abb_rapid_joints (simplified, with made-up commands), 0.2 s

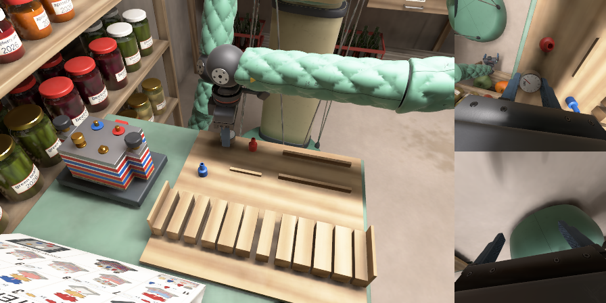R joints 23 -4 126 28 105 47 8, 267 -297 198, -36 34 -87, -87 -46 18, 110. L joints 64 25 -93 111 63 -86 10, 591 -55 880, 0 0 -100, 98 22 0, 40. Torso joints 816. Base. Camera 1115 158 1441, -62 -25 -74, -37 93 -1
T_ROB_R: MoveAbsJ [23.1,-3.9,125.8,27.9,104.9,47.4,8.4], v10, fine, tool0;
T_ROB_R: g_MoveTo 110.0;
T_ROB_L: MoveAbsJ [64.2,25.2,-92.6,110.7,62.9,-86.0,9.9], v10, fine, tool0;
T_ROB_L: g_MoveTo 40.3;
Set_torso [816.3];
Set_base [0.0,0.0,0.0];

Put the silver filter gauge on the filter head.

T_ROB_L: MoveAbsJ [64.3,25.2,-92.3,110.7,63.1,-86.2,10.3], v20, fine, tool0;
T_ROB_L: g_MoveTo 34.3;
